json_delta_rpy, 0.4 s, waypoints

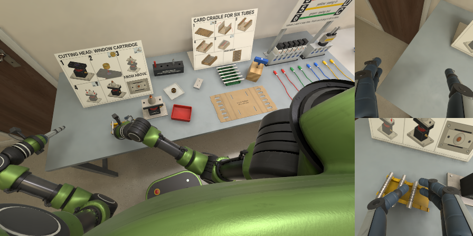R 494 137 60, 73 8 -68, 24 -96 14, 20, tips 0 -19 146, 12 18 146, -12 18 147. L 493 471 122, 60 21 -77, 35 -94 2, 126, tips 0 75 145, 12 -74 147, -12 -74 147. Base. Camera 92 -19 755, 43 -15 -89, -32 -95 0

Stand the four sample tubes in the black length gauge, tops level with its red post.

{"right": {"position": {"x": 1.2, "y": 0.0, "z": -20.0}, "rotation": {"roll": 0.1, "pitch": 0.5, "yaw": -0.5}, "grip": 0.09, "thumb": {"thumb_x": 0.0, "thumb_y": 4.0, "thumb_z": -1.1}, "index": {"index_x": 0.0, "index_y": -2.5, "index_z": 0.0}, "middle": {"middle_x": 0.0, "middle_y": -3.5, "middle_z": -1.1}}, "left": {"position": {"x": 0.1, "y": -0.2, "z": 0.0}, "rotation": {"roll": -0.1, "pitch": 0.1, "yaw": 0.0}}, "base": {"forward": 0.0, "left": -0.1, "turn_left": 0.0}}
